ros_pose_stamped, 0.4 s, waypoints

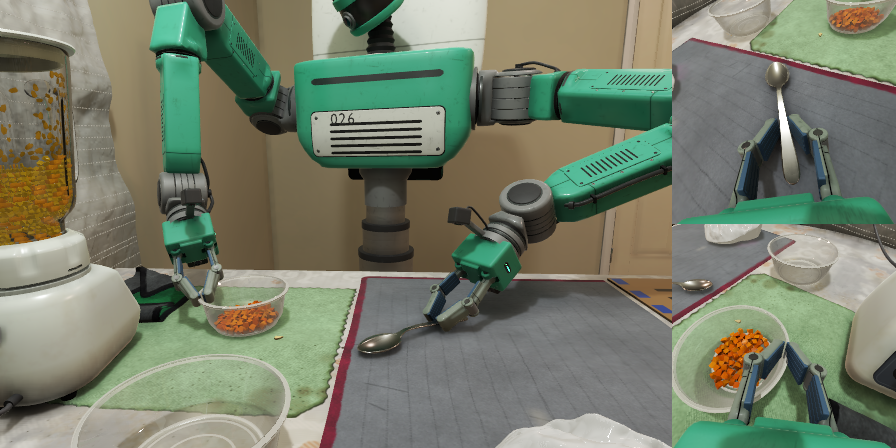R 563 -136 52, 60 56 -56, 60 -78 -14, 3. L 477 179 19, 63 -53 -57, -64 -76 0, 13. Base. Camera 1014 226 266, -92 -33 -21, -33 94 -3
right_pose: {position: {x: 0.5631, y: -0.1362, z: 0.0522}, orientation: {x: -0.847, y: -0.255, z: -0.418, w: 0.207}}
right_gripper: {position: 0.0032}
left_pose: {position: {x: 0.4765, y: 0.1792, z: 0.0192}, orientation: {x: 0.832, y: -0.304, z: 0.436, w: 0.159}}
left_gripper: {position: 0.0127}
base: {forward: 0.0000, left: 0.0000, turn_left: 0.000}

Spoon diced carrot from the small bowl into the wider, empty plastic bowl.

right_pose: {position: {x: 0.5630, y: -0.1361, z: 0.0523}, orientation: {x: -0.847, y: -0.254, z: -0.418, w: 0.208}}
right_gripper: {position: 0.0000}
left_pose: {position: {x: 0.4763, y: 0.1775, z: 0.0358}, orientation: {x: 0.835, y: -0.296, z: 0.436, w: 0.157}}
left_gripper: {position: 0.0069}
base: {forward: 0.0000, left: -0.0001, turn_left: 0.000}
